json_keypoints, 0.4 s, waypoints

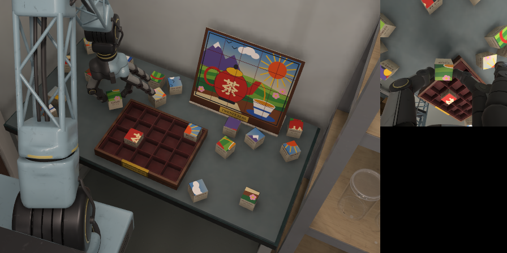R 616 113 110, 3 -3 -100, 55 -83 4, 40, tips 0 -33 176, 30 118 163, 0 30 178, -30 116 164. Base. Camera -281 -322 1242, 60 12 -79, 27 -96 6
{"arm": {"points": [612.5, 117.0, 229.5, 599.2, 138.6, 108.4, 632.4, 88.1, 110.9], "thumb": [0.0, -33.3, 176.2], "index": [30.3, 117.7, 162.8], "middle": [0.0, 30.4, 178.2], "ring": [-30.3, 116.3, 163.8]}, "base": [0.0, 0.0, 0.000]}

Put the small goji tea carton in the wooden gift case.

{"arm": {"points": [580.0, 53.0, 246.6, 564.1, 60.4, 125.7, 606.2, 43.4, 127.7], "thumb": [0.0, -30.5, 176.0], "index": [30.3, 113.7, 165.8], "middle": [0.0, 26.1, 177.3], "ring": [-30.3, 113.3, 165.8]}, "base": [-0.1, 0.0, 0.000]}
